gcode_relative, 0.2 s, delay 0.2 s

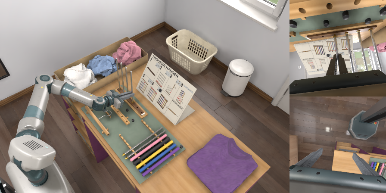R 332 -505 312, 0 0 -100, 0 100 0, 128. L 742 348 132, 94 0 -35, 0 100 0, 9. Base. Camera 143 -552 1442, 39 49 -78, 79 -62 0

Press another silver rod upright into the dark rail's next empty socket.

T1 G91 G1 X-0.9 Y-0.5 Z0.0
T2 G91 G1 X-0.4 Y0.0 Z-8.7 A0.2 B0.5 C0.0 S0.5
